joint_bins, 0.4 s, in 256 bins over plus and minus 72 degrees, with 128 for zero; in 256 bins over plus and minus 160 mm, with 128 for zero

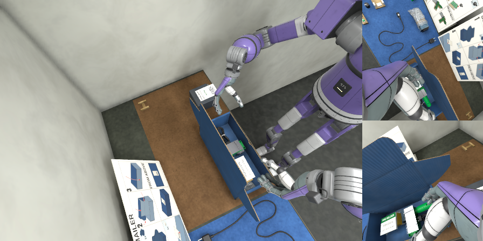R joints 28 44 -13 118 60 -75 83, 442 -153 236, -1 82 -57, 80 -34 -50, 88, tips 15 -5 124, 21 98 126, 4 98 125, -12 99 122. L joints 65 39 -23 101 72 -101 135, 519 153 385, 27 -87 -41, -17 -46 87, 66, tips 15 -6 125, 21 -87 126, 4 -87 125, -12 -88 122. Torso joints 522. Base. Camera 745 205 1020, -10 -45 -89, -91 40 -10

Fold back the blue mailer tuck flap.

142 126 131 108 148 105 155 234 128 128 128 128 128 128 128 128 128 128 128 128 128 127 127 108 141 130 143 176 128 128 128 128 128 128 128 128 128 128 128 128 128 128 128 128
